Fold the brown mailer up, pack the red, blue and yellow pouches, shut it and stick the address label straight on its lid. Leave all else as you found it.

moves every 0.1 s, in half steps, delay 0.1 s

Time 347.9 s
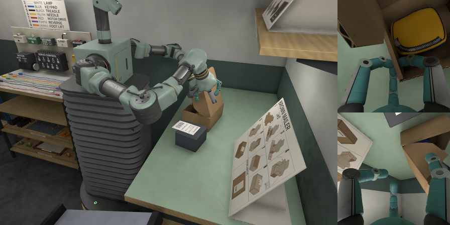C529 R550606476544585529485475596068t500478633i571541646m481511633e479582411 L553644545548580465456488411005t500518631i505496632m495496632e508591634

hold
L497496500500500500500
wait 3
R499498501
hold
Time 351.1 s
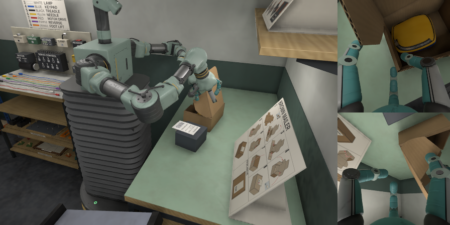C529 R551606478544585529485475596068t500478633i571541646m481511633e481582413 L551634547548581467455491411073t500527647i571459647m478487646e508585635

R500496511 L429494531532528510500
R500498511 L435496525532528513500
R501498510 L443498517535530516500
R500498508 L459498504535532519500
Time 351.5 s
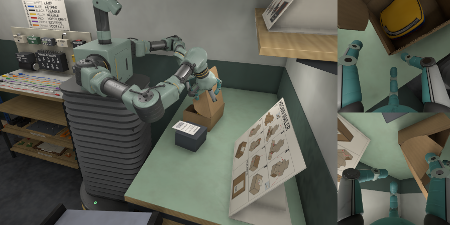C529 R551606480544585529485475596068t500478633i571541647m481511633e482582414 L539633552539589476442503418074t500527647i571459647m477487646e508578636

R501498507 L475498494535532521500
R501498507500502500500i499501501 L486496486532532524500
R500498508 L490496482534532526500
R500498508 L490496482534532526500
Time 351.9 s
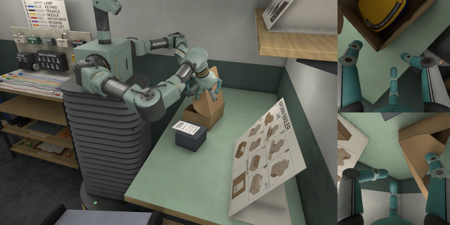C529 R552606481544585529485475596068t500478633i571541647m481511633e483582415 L534633552524596489427510432074t500527647i571459647m477487646e513571629

R499498510i499500500 L490496482531530523500
R499498507i499500499 L493496487521520516500
Ri500500499 L496496493
Ri501500498
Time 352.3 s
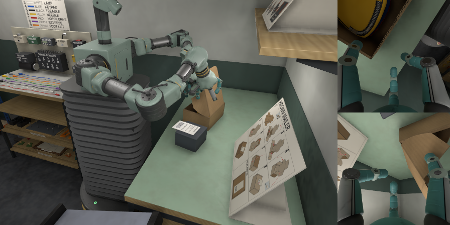C529 R552606483544585529486475596067t500478633i570541647m481511633e484582416 L532633549510599504415510449074t500527647i571459647m477487646e519565616

Ri501500499
hold
Ri501501501
Ri500501501
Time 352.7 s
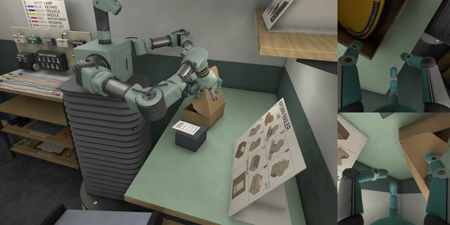C529 R552606483544585529486475596067t500478633i571540646m481511633e484582416 L532633549509599505414510449074t500527647i571459647m477487646e519565616

hold
Ri500501501
L504498507501504504500
Ri500501500 L515498521506512511500
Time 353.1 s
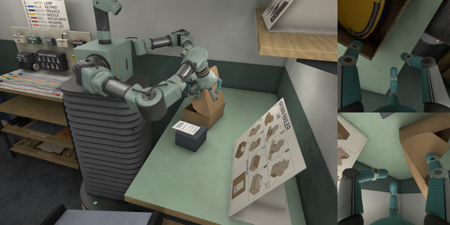C529 R552606483544585529486475596069t500478633i572542647m481511633e484582416 L532633549509600505414510450074t500527647i571459647m477487646e519565616

Ri499500499 L524510527507516516500
Ri503502497 L523526523506514514500
Ri500500499 L517544511504508510500
L510554504
